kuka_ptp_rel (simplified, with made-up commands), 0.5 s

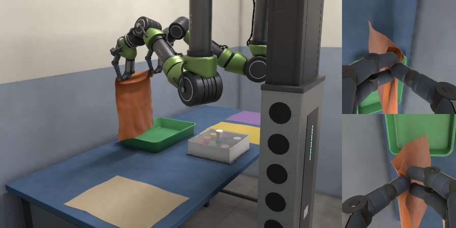R joints -24 -5 129 -24 -63 -158, 525 -91 372, 43 0 -90, -90 0 -43, 0, tips 0 4 141, 12 17 145, -12 18 145. L joints -23 -6 130 -23 -63 -159, 520 109 372, 42 -1 -91, 91 0 42, 0, tips 0 0 141, 12 -11 145, -12 -12 144. Torso joints 795. Base. Camera -414 1029 555, 58 -77 -26, -81 -59 -3

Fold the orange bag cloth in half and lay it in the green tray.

R: PTP_REL {A1 -0.74, A2 0.28, A3 -0.21, A4 -0.77, A5 -0.34, A6 0.45}
L: PTP_REL {A1 0.75, A2 -0.30, A3 0.23, A4 0.78, A5 0.33, A6 -0.46}
L: GRIP(0.4)
SET_base({forward -0.6, left -123.8, turn_left 0.07})
